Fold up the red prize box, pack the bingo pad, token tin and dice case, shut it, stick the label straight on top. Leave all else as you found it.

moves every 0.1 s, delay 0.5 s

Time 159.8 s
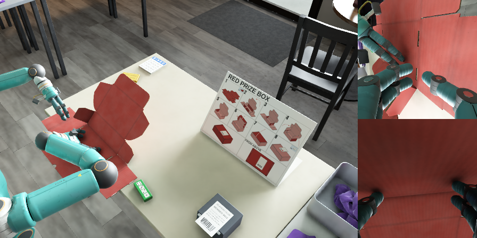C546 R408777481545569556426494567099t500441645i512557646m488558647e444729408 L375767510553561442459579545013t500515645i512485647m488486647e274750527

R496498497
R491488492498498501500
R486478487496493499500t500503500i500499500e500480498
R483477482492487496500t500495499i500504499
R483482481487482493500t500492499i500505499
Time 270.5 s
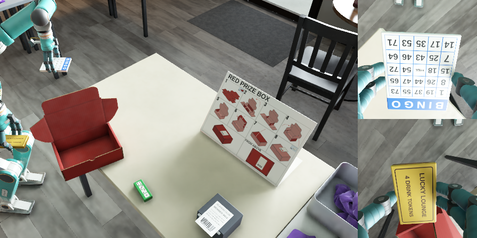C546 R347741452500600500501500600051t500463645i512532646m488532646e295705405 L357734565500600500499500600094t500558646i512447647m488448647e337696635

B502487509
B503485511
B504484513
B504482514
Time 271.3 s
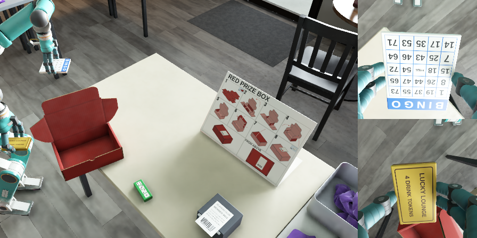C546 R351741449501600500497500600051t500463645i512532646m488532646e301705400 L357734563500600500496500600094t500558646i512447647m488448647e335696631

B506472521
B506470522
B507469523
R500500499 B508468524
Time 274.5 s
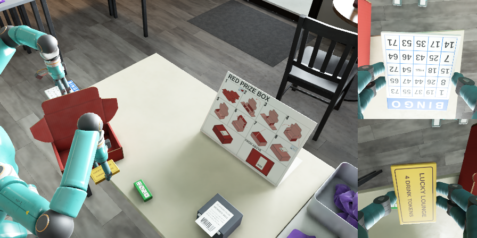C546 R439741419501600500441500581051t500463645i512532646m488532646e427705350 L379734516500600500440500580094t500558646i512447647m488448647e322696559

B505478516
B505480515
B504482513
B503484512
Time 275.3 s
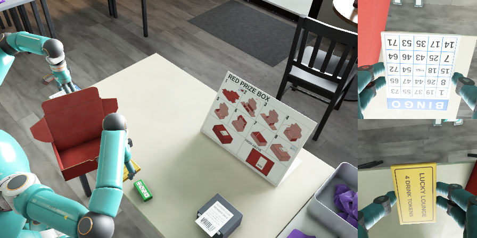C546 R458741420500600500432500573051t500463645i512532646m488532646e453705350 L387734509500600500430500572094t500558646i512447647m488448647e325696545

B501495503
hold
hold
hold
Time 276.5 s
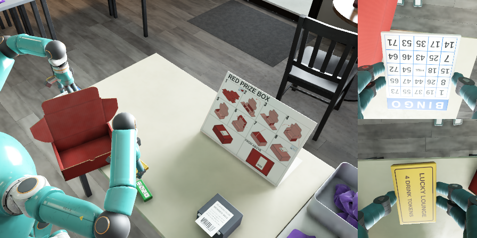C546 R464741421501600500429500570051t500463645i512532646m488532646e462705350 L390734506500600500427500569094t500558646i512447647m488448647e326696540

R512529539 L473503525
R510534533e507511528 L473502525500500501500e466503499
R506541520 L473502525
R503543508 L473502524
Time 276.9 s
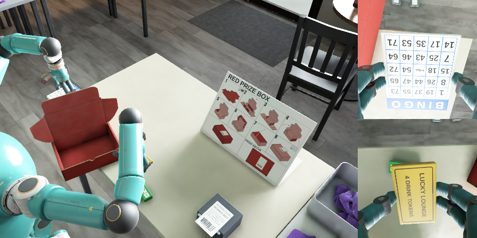C546 R468747433500600500429500570051t500463645i512532646m488532646e468708362 L382734513500600500427500569094t500558646i512447647m488448647e317698543

R501537501 L473502524
R500526500 L474502524
R499515500 L479502520
R500509500 L485502514
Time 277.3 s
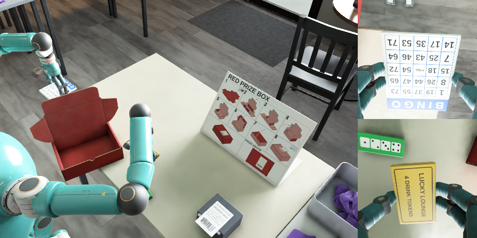C546 R472758448500600500429500570051t500463645i512531646m488532646e473713377 L372736523500600500427500569094t500558646i512447647m488448647e302700543

R500505500 L492501507
hold
hold
hold
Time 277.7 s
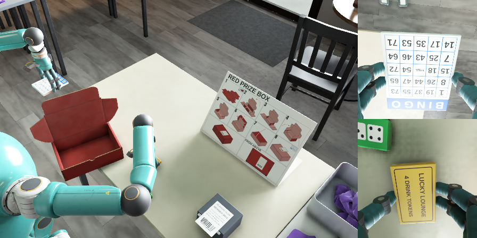C546 R473775452501600500429501570051t500463645i512531646m488532646e474718378 L359737534500600500427500569094t500558646i512447647m488448647e288703541

hold
Rt500523495i500483496m500483496
R501500499t500508499i500494499m500494499
R500498499t500499500i500501500m500501500
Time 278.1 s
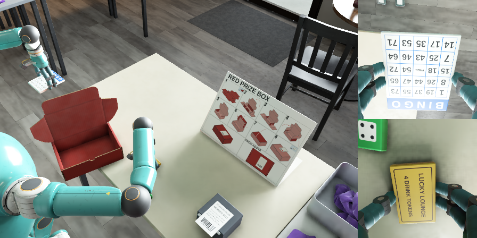C546 R473778452501600500429500570051t500462645i512531646m488531646e474719378 L354737538500600500427500569094t500558646i512447647m488448647e284704540

R500494499t500498500i500502500m500502500
R500478500t500497500i500503500m500503500
R500464500t500497500i500504500m500504500
R500472500t500489499i500513500m500513500
Rt500493500
R500500500t500496500
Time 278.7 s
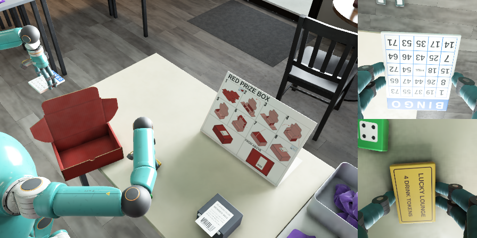C546 R473777452501600500429500570054t500461646i512532646m488532646e474719378 L355737538500600500427500569094t500558646i512447647m488448647e284704540

Rm500504500
R500498500t500505500i500495500m500495500
R500489500t500513500i500487500m500488500
R500479500500499500500i500487501m500488500e498489500
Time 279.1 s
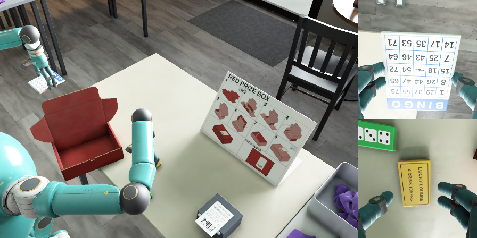C546 R473767452501600500429501570069t500453645i512540646m488540646e473716378 L355737538500600500427500569094t500558646i512447647m488448647e284704540

R499470500500496500500t500512500i500488500m500488500
R496466502500491500500t500512500i500488500m500488500
R488472507500482500500t500505500i500499500m500497500
R481481513499474500500t500508498i500494499m500494499
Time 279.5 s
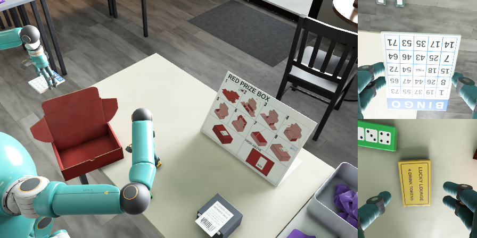C546 R473766452501600500429501570075t500452645i512545646m488545646e473716378 L355737538500600500427500569094t500558646i512447647m488448647e284704540

R473487519499471500500t500503500i500497500m500497500
R468490523500471500500t500507498i500494499m500495499
R467494523500471500500t500516495i500488497m500488497
R469498522500471500500t500502500i500499500m500499500e498499528
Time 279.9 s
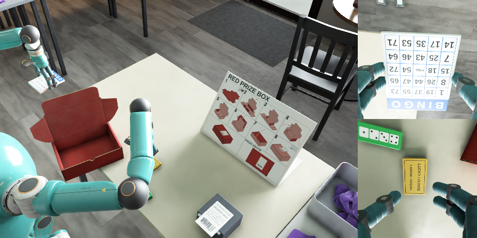C546 R472753453501600501422500563042t500469646i512528646m488529647e472711379 L355737538500600500427500569094t500558646i512447647m488448647e284704540

R470500522499471500500t500508498i500493499m500493499e496496529
R471503523499471500500t500492503i500505502m500504502e494491526
R471506524500471501500e494496527
R471507523500472501500e494500527
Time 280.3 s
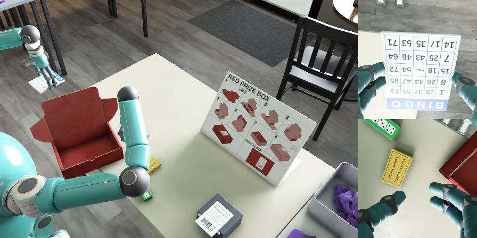C546 R462748460501600500405500530034t500474645i512525646m488526646e472710389 L355737538500600500427500569094t500558646i512447647m488448647e284704540

R476508519500477500500
R483508513500483500500
R491504507501491500500
hold
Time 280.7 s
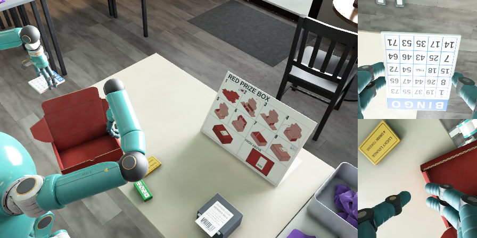C546 R449748469501600500401500486020t500482643i512519645m488520645e470708401 L355737538499600500427500569094t500558646i512447647m488448647e284704540

R500500500500500500500 L500499500
hold
R500502500t500503500i500497500m500498500
R501513500t500505499i500496499m500496499
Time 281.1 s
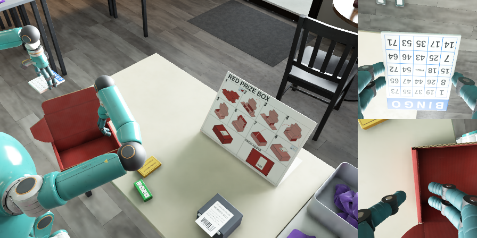C546 R438752477500600499412500452031t500475645i512524646m488524646e468709411 L355737538500600500427500569094t500558646i512447647m488448647e284703540

R501524500t500502500i500498500m500498500
R501530500t500507499i500495499m500494499
R501530500t500499500i500501500m500501500
R501530500t500499501i500500501m500501501
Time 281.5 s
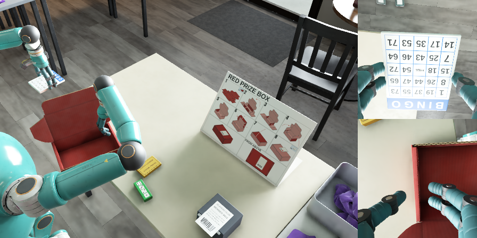C546 R438752478500600500413500451031t500475645i512524646m488524646e468709412 L355737538500600500427500569094t500558646i512447647m488448647e284703540

R501528500t500497501m500502501
R500518500
hold
hold
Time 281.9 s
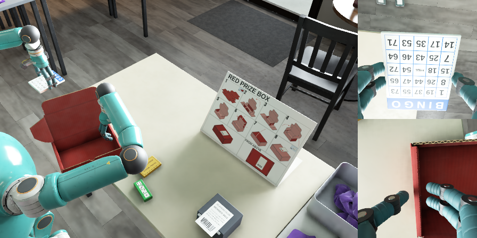C546 R438762478500600500413500451022t500481645i512520646m488519646e469714412 L355737538500600500427500569094t500558646i512447647m488448647e284703540

hold
Rt500505500i500494500m500494500
hold
Rt500505500i500494500m500494500
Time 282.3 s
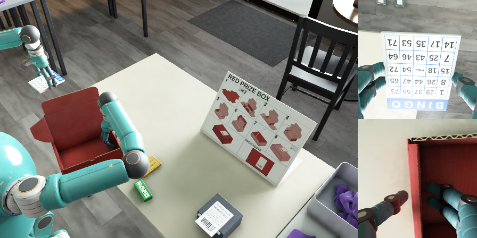C546 R438771478500600500413500451026t500478645i512521647m488521647e470719411 L355737538500600500427500569094t500558646i512447647m488448647e284703540

Rt500505500i500494500m500494500
Rt500505500i500494500m500494500
Rt500505500i500494500m500494500
Rt500505500i500493499m500494499
Rt500501499i500498499m500498499
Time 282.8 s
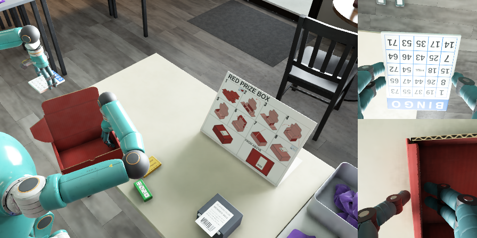C546 R438771478500600500413500451019t500481645i512517647m488518647e470719411 L355737538500600500427500569094t500558646i512447647m488448647e284703540

Rt500511495i500491496m500492496
Rt500520489i500484492m500485493
Rt500526485i500479489m500480490
hold
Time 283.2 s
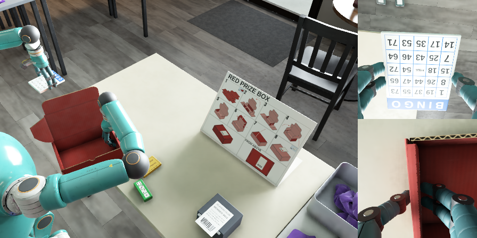C546 R438771478500600500413500451008t500486646i512511647m488512647e470719411 L355737538500600500427500569094t500558646i512447647m488448647e284703540

hold
hold
hold
hold
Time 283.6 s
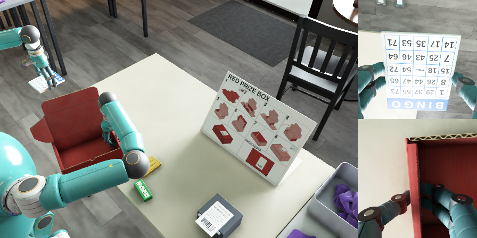C546 R438771478500600500413500451004t500488645i512509647m488509646e470719411 L355737538500600500427500569094t500558646i512447647m488448647e284703540

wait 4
R506500503500503500500
R512500506500506500500e500496499
R518500508500511500500
R522500508500515500500
R517500504500517500500
R510500499500518499500
R506500496501518499500
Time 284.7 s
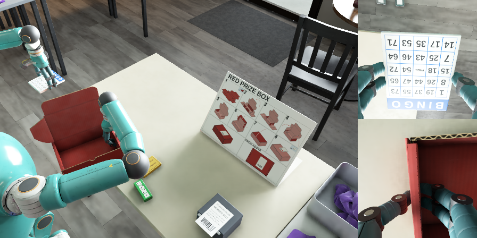C546 R439771478500600500412500453003t500489644i512509646m488509646e470719411 L355737538500600500427500569094t500558646i512447647m488448647e284703540

R505500495501518500500
R505500494500518500500
R504500493500518500500
R503500494500518500500
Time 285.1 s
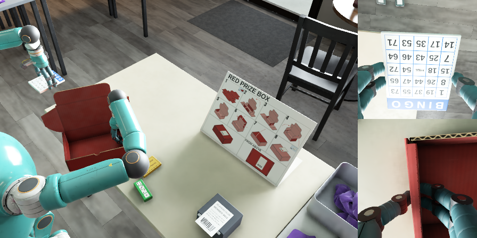C546 R446771481499600500405499468003t500489644i512509646m488509646e470719411 L355737538500600500427500569094t500558646i512447647m488448647e284704540

R502500496500518500500
R500500497500518500500e500495498
R498500496500518500500
R495499495500518500500
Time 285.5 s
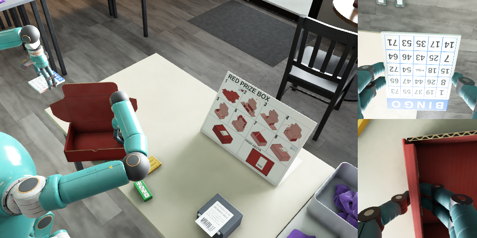C546 R449771479500600500400500498003t500489644i512509646m488509646e471719408 L355737538500600500427500569094t500558646i512447647m488448647e284704540

R493500494500518500500
R490500494500519500500
R488500493500518500500
R487500492500518500500
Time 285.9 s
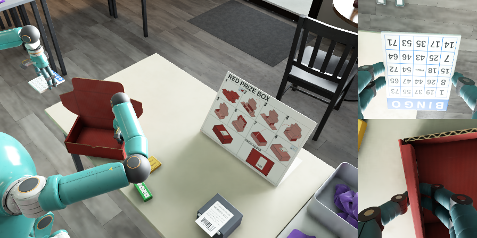C546 R450771477500600500403500524003t500489644i512509646m488510646e471718406 L355737538500600500427500569094t500558646i512447647m488448647e284703540

R486499492500518500500
R487499493500515500500
R490500494500510500500
R495500497500506500500m500479490
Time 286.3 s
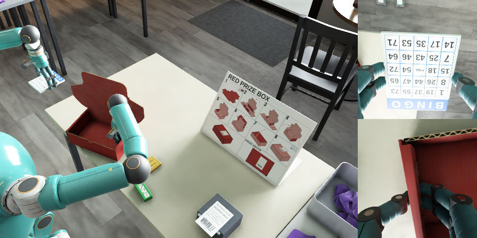C546 R448771475500600500411500546003t500489644i512508646m488510646e471717405 L355737538500600500427500569094t500558646i512447647m488448647e284703540

hold
hold
hold
Rt500513494i500490496m500489495
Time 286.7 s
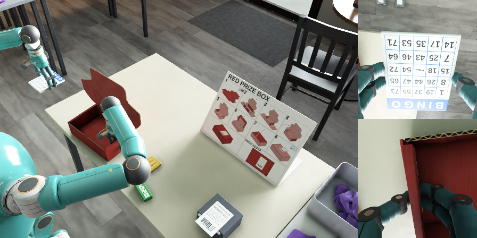C546 R442771471500600500427500568003t500489644i512508646m488510646e472717404 L355737538500600500427500569094t500558646i512447647m488448647e284703540

Rt500501500i500499500m500500501
Rt500499500i500501500m500501500
Rt500498500i500503500m500503500
Rt500497499i500503499m500503499
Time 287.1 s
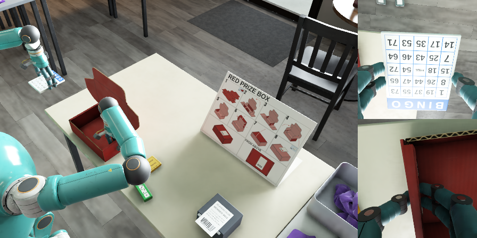C546 R440771470500600500432500573003t500489644i512508646m488510646e472716403 L355737538500600500427500569094t500558646i512447647m488448647e284703540

Rt500492500i500510500m500509500
Rt500482500i500518500m500517500
Rt500476500i500524500m500523500
Rt500473500i500527500m500527500
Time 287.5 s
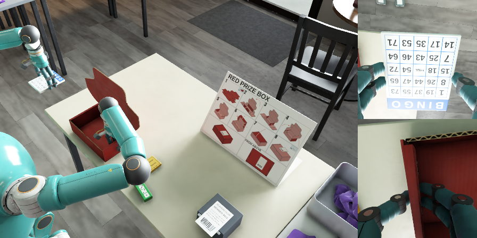C546 R440771470500600500432500573006t500487645i512510647m488511647e472716403 L355737538500600500427500569094t500558646i512447647m488448647e284703540

Rt500477500i500525500m500524500
Rt500486500
hold
hold
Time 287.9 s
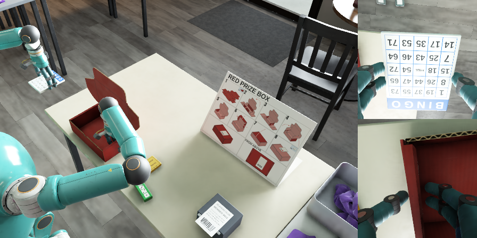C546 R440771470500600500432500573023t500478645i512519647m488519647e472716403 L355737538500600500427500569094t500558646i512447647m488448647e284703540

hold
hold
hold
R500495500m500501500
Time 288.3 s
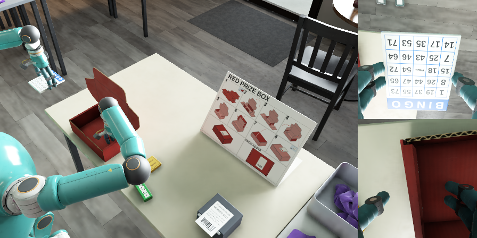C546 R440771470500600500432500573080t500450645i512548647m488548647e472716403 L355737538500600500427500569094t500558646i512447647m488448647e284703540

R499485500e498489500
R500472500
R500460499
R501457495500499500500
R502463487
R512476480500499500500
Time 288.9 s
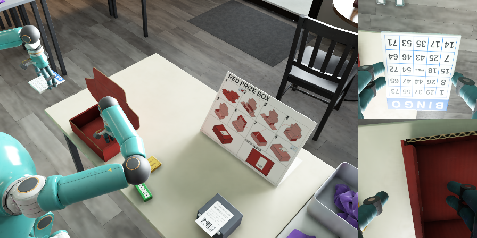C546 R440770470500600500432500573085t500448645i512551647m488550647e472716403 L355737538500600500427500569094t500558646i512447647m488448647e284703540

R528492477500498500500
R540506477e504503466
R543511479500499500500
R543512481500499500500
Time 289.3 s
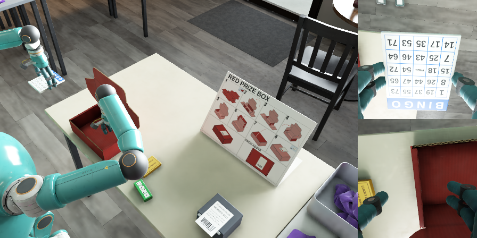C546 R440755470500600500431500573085t500448645i512551647m488551647e470709403 L355737538500600500427500569094t500558646i512447647m488448647e284703540

R543513482499499500500
R538512485
R530510489
R519506494
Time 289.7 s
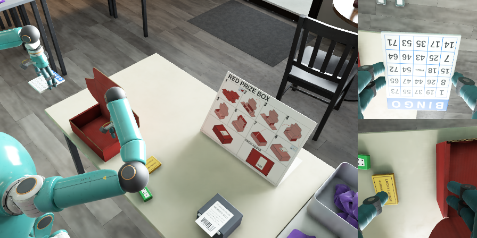C546 R453751460500600500430500571085t500448645i512551647m488551647e472707391 L355737538500600500427500569094t500558646i512447647m488448647e284703540

R508503498
hold
hold
R499500500500499500500
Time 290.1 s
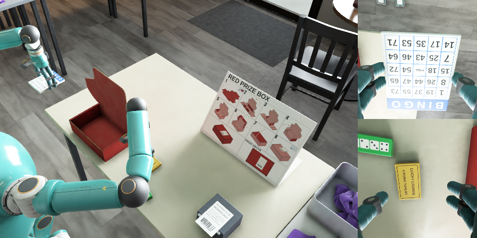C546 R470756453499600500429500570085t500448645i512551647m488551647e472711381 L355737538500600500427500569094t500558646i512447647m488448647e284703540

hold
hold
R500522499
R500543498500501500500
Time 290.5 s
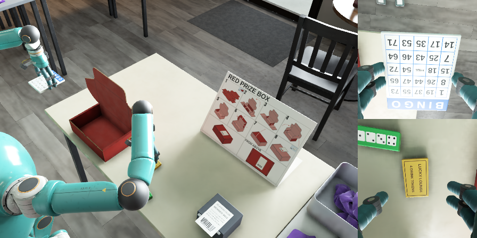C546 R474757452500600500429500570085t500448645i512551647m488551647e473712379 L355737538500600500427500569094t500558646i512447647m488448647e284703540

R501544498e501510493
R500533499e501508497
R500523500e501507498
R500517500
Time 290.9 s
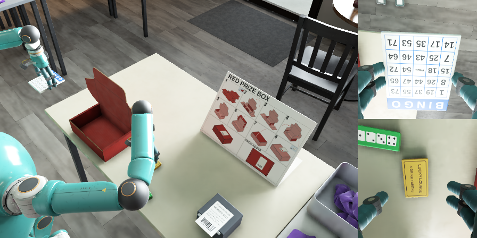C546 R473758452500600500428500570085t500448645i512551647m488551647e473712379 L355737538500600500427500569094t500558646i512447647m488448647e284703540

R500510500
hold
hold
hold
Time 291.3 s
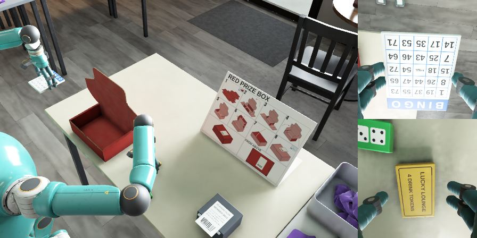C546 R473774451500600500429500570085t500448645i512551647m488551647e473716377 L355737538500600500427500569094t500558646i512447647m488448647e284704540

Rt500509500i500491500m500492500
Rt500512500i500488500m500488500
Ri500488500
Rt500508500i500488500m500488500
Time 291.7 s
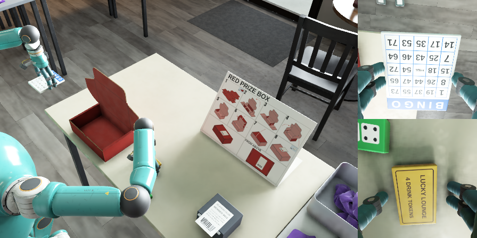C546 R473778451499600501429499570085t500448645i512551646m488551647e473718377 L355737538500600500427500569094t500558646i512447647m488448647e284703540

Rt500505500i500488500m500488500
Rt500506500i500488500m500488500
Rt500511500i500488500m500488500
Rt500512500i500490500m500489500
Rt500510499i500494499m500494499
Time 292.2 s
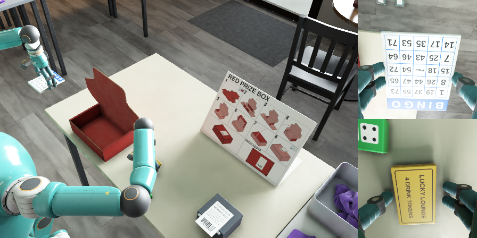C546 R473778451499600501429499570069t500457645i512543646m488543647e473718377 L354737538500600500427500569094t500558646i512447647m488448647e284703540

Rt500520495i500485497m500485497
Rt500529491i500478494m500478494
Rt500528491
Rt500529491i500475494m500475494
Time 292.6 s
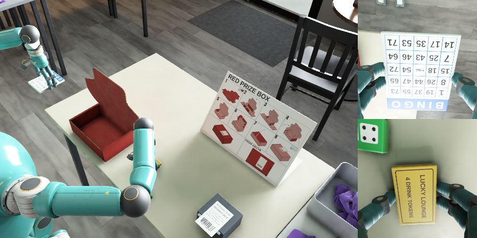C546 R473778451499600501429499570055t500462645i512534646m488534647e473718377 L354737538500600500427500569094t500558646i512447647m488448647e284703540

hold
R501501499m500475493
R501498499
R501492499
R500484500
R499477500
R499472500 Lt500468498i500525498m500528498
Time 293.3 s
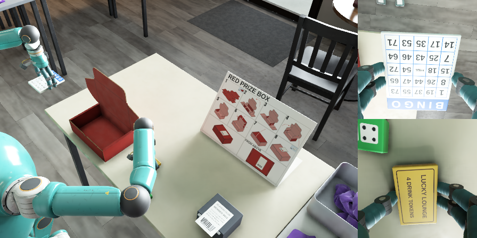C546 R473778451499600501429499570051t500465645i512533646m488533647e473718377 L354737538500600500427500569094t500558646i512447647m488448647e284703540

R500468500
R500466499
R500468499
R500473500
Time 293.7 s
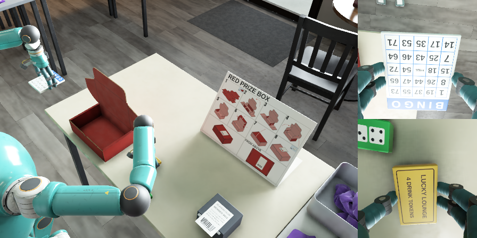C546 R473773451500600500429500570051t500464645i512533647m488533647e473717377 L355737538500600500427500569094t500558646i512447647m488448647e284703540

R500483500
R500493500
hold
hold
